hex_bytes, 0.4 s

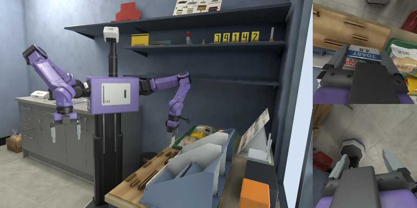R -411 329 864, 0 100 0, -88 0 -47, 94. L 109 412 1121, -5 100 3, 41 0 91, 89. Base. Camera 1359, 1 17 98, 100 -3 0

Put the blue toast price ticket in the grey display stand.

800800800800800800000678BD063E7D179A4A7262800800800
